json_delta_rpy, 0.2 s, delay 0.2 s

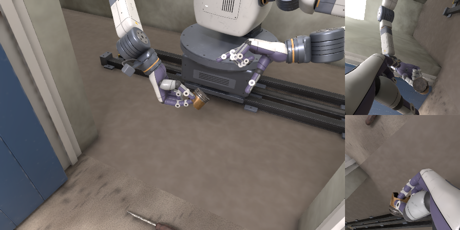R 540 159 308, -40 90 -19, 14 -15 -98, 0, tips 18 35 122, 17 52 122, 6 45 63, -10 43 56, -22 41 51. L 455 240 386, 56 -41 -72, 11 90 -42, 72, tips 15 12 123, 15 -105 124, 7 -43 74, -10 -40 66, -21 -39 59. Base. Camera 1010 461 746, -58 -46 -67, -62 78 1

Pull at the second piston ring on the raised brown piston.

{"left": {"position": {"x": 7.6, "y": -8.0, "z": -8.1}, "grip": 0.61, "thumb": {"thumb_x": 0.0, "thumb_y": -12.0, "thumb_z": 2.0}, "index": {"index_x": -0.7, "index_y": 11.6, "index_z": 2.0}}}
